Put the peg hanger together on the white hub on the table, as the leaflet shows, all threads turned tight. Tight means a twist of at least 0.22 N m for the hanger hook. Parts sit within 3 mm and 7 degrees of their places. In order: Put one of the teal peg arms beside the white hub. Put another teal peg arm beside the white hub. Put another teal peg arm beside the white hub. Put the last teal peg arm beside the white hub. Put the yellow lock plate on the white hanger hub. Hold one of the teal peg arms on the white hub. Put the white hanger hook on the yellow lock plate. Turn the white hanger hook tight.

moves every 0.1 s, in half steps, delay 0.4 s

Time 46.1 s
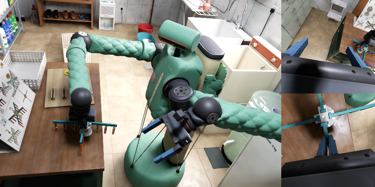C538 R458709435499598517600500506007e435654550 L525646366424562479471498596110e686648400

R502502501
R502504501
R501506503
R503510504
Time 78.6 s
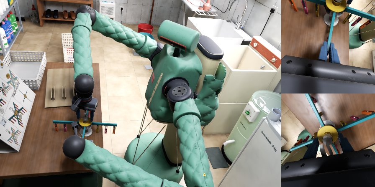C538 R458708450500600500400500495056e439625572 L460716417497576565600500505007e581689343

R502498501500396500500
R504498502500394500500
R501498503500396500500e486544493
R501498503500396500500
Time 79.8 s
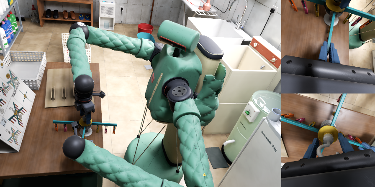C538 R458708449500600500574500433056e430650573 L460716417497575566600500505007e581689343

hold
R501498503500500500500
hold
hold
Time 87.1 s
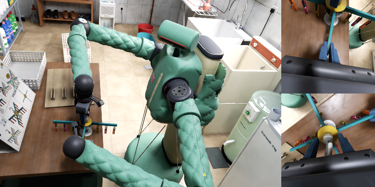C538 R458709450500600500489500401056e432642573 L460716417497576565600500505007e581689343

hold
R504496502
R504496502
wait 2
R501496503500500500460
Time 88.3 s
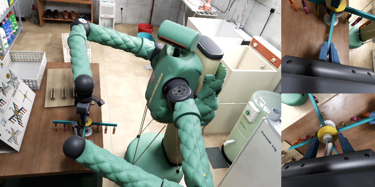C538 R458708449500600500490500401039e432642573 L460716417497575565600500505007e581689343

R501498503500544500500e505490489
R502498501500586500500
R502498501500608500500
R502498501500610500500e514466489
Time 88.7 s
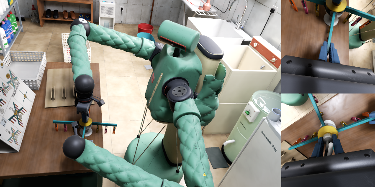C538 R458708449500600500490500401026e432642573 L460716417497576565600500505007e581689343

R502498501497612501500
R502498501499610502500
R501498503499612502500e521460486
R502498501498610499500
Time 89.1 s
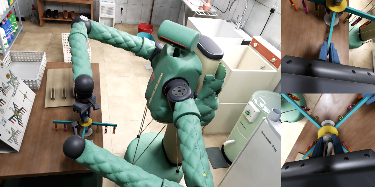C538 R458708449500600501441501419025e434637573 L460716417497576565600500505007e581689343

R502498501500610500500
R502498501500610500500e529456479
R502498501499610502500
R502498501499610502500
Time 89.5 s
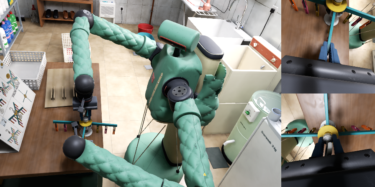C538 R458708450500600500400500498025e439625572 L460716417496576565600500505007e581688343

R499498502500610500500
R499498502500610500500e537454472
R501498503500610500500
R502498501499610502500
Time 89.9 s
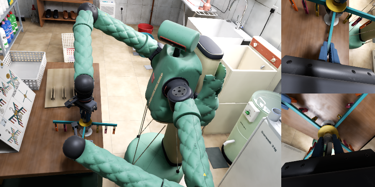C538 R458708450500600500423500564025e444616570 L460716417496575566600500506007e581689343

R501498503500610500500
R501498503500610500500e555452459
R501498503500612500500
R501498503502602501500
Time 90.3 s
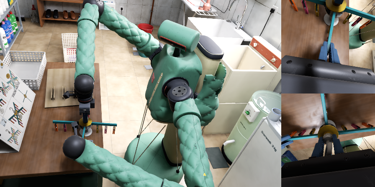C538 R458708449500600500505500600025e456601566 L460716417496575566600500506007e581689343

R501498503502566501500
R501498503502524501500
R500498504500504500500
hold
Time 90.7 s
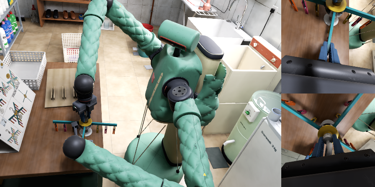C538 R458709449501600500576500565025e469589559 L460716417496575566600500506007e581689343

hold
hold
R502498501502500501531
hold
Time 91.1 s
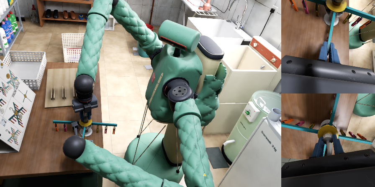C538 R458709449501600500587500548025e471588558 L460716417496575566600500506007e581689343

hold
hold
R503496504499494502500
R503496504499460502500
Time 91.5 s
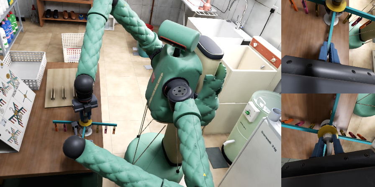C538 R458709449500600500587500549031e471588558 L460716417496576565600500506007e581689343

R501496503500420500500
R499498502501398498500
R501498503500392500500
R503498504498394499500
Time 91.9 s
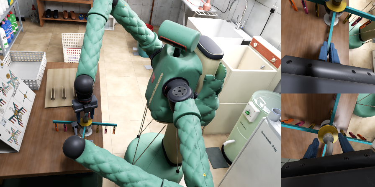C538 R458709449500600500585500553056e469589559 L460716417497575565600500505007e581689343

R504498502500392500500
R502498501500396500500
R504496502500394500500e454564506
R503498504500394500500
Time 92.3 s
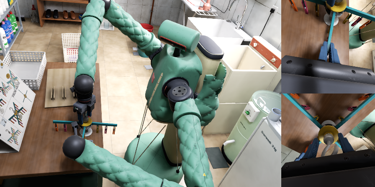C538 R458709449500600500537500593056e459597564 L459716417497575566600500505007e581689343

R504498502500394500500
R501498503498392499500e462564503
R501496503498394499500
R501498503499392502500
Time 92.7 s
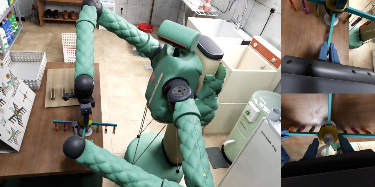C538 R458708449500600500459500591056e448610569 L460716417497576565600500505007e581689343

R504498502499396502500
R504498502500394500500e476556494
R501498503500396500500
R501496503500394500500
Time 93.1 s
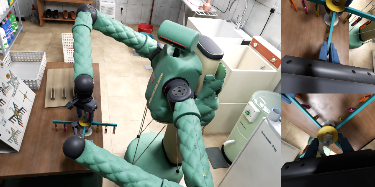C538 R458708449500600500406500535056e441621571 L460716417497575566600500505007e581689343

R501496503500394500500e481550493
R502498501500392500500
R504498502500392500500
R504498502500394500500e487544491
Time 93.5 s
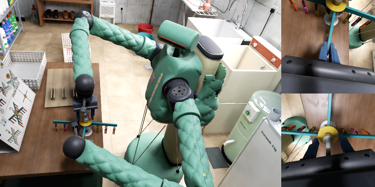C538 R458709449500600500413500450056e435634573 L460716417497575566600500505007e581689343

R501496503500396500500
R501498503500394500500
R501498503500394500500
R502498501499394502500e493536487
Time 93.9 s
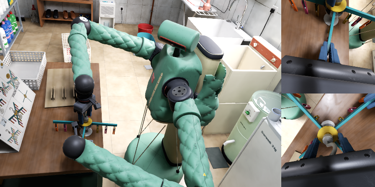C538 R458709449500600500466500406056e432641573 L460716417497576565600500505007e581689343

R504498502499394502500
R504498502500394500500
R501496503500400500500
R501498503500434500500
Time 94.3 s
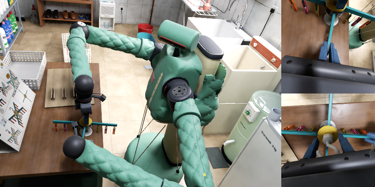C538 R458708449500600500551500414056e430650573 L460716417497575565600500505007e581689343

hold
hold
hold
R502496501500500500460
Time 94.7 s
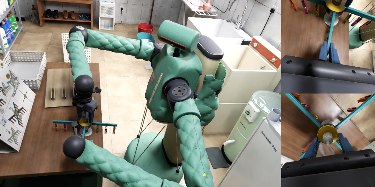C538 R458709449500600500594500465056e428655573 L460716417497576565600500505007e581689343

R501496503500500500460
R501496503500500500460
R503498504499500502460
R504498502499500502470
R502498501500500500500
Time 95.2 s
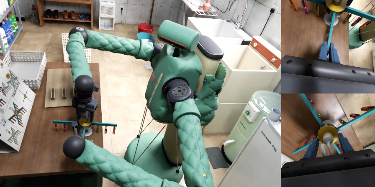C538 R458709449500600500597500476056e428656572 L460716417497576565600500505007e581689343

R502498501500520500500e503496490
R501498503500560500500
R501498503500594500500
R501498503500604500500e507478490
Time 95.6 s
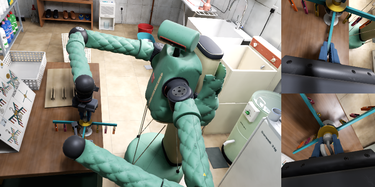C538 R458709449500600500597500476025e428656573 L460716417497575565600500505007e581689343

R501498503500606500500
R501498503500608500500
R501498503500606500500e509474491
R502498501500604500500
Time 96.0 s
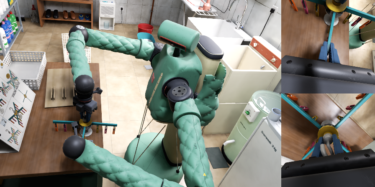C538 R458709449500600500581500441025e429653573 L460716417496575566600500505007e581689343

R502498501500606500500
R502498501500606500500e512472490
R501498503499606502500
R501498503499606502500
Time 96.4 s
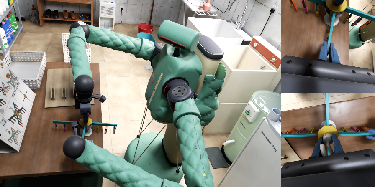C538 R458709449500600500516500401025e431646573 L460716417496575566600500506007e581689343

R502498501500606500500e514468489
R502498501500608500500
R502498501499604502500
R501498503499604502500
